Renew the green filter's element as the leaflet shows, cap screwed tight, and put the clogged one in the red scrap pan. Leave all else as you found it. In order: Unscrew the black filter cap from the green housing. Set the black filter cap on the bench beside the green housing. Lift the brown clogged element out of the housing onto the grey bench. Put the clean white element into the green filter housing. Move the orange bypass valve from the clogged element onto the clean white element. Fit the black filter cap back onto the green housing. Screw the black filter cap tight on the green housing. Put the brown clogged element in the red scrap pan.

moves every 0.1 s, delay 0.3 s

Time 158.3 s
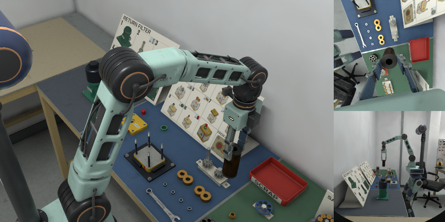C541 R549703441500600500575500566049e473607401

R545513519501494499500
R546513519501494499500
R546514518501495499500
R546516518501495499500
R543521517501494499500
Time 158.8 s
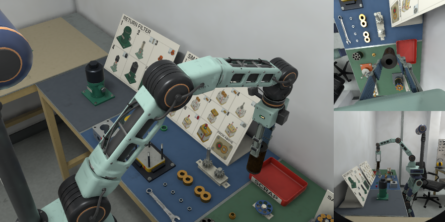C541 R572710452499600500568501574049e495622411

R533531513501494499500
R522540509500494499500
R510541505500495498500
R503536502501496499500
R499526500501497499500
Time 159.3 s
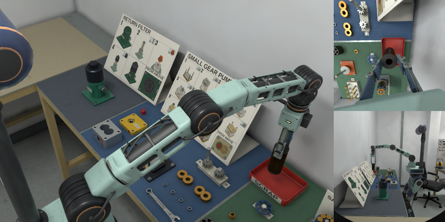C541 R593723461499600500559501581049e515649420

R500517500
R499511500500499500500
R500507500
R500504500
hold
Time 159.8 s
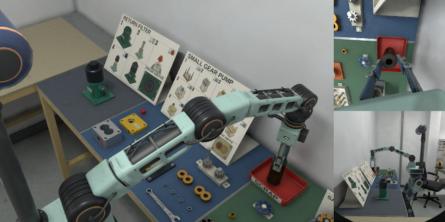C541 R595738461500600500555500584049e518656421

hold
R500502499500500500527
hold
hold
R500500500
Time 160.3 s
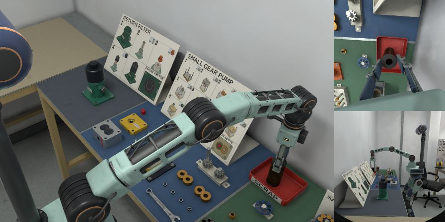C541 R595739462500600500554500584049e518657421

hold
hold
R500497500
R500491500
R500479500
R500467500
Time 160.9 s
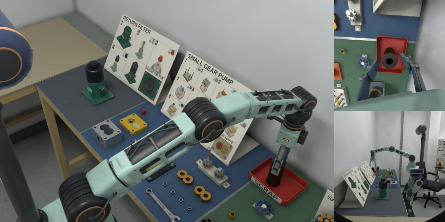C541 R595740461500600500554500584076e518656421

R494458497500500500540
R484456492499500500540
R473460487499500500540
R464467483500500500540
R461473481500500500538
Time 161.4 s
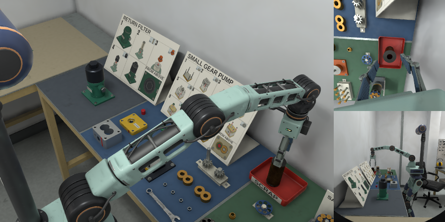C541 R594727461500600500554500584077e516651420

R463477482
R469482486e475472484
R480489490e485484489
R490494494e493493495
hold
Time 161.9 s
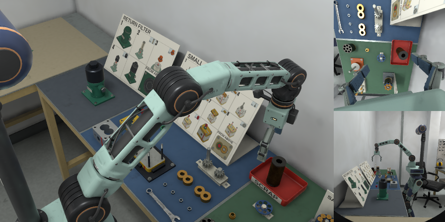C541 R576709452501600501555499584138e498625412

R499500500
hold
hold
hold
hold
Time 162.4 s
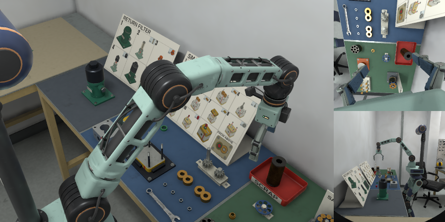C541 R570706449501600500555499584138e494620409

hold
hold
hold
hold
hold
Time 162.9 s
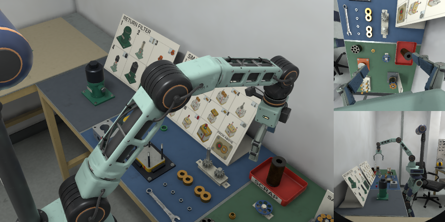C541 R570706449500600500555500584138e494620409

hold
hold
hold
hold
hold
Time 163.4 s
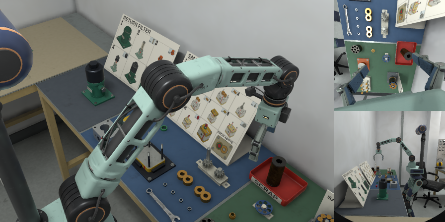C541 R570706449500600500555500584138e494620409

done
